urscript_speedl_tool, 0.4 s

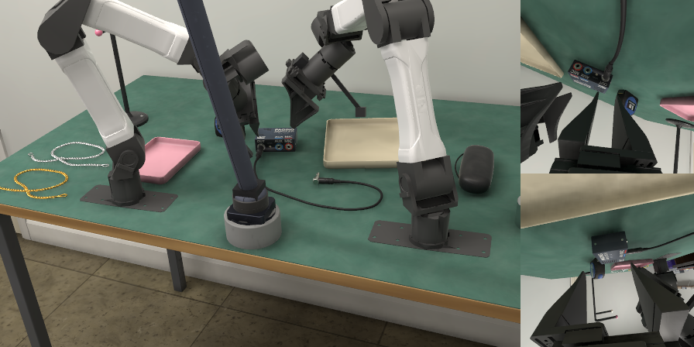R 35 563 1307, -73 68 11, -12 3 -99, 75. L -69 568 1242, 23 69 68, -97 20 12, 28. Camera 1415, -4 47 88, 100 8 0

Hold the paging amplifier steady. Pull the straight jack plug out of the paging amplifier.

speedl(in_tool([0.032, 0.039, 0.096, -0.09, 0.00, -0.03]), a=5) # right
rq_move(0) # right
speedl(in_tool([0.042, 0.001, 0.082, -0.02, -0.02, 0.05]), a=5) # left
rq_move(159) # left
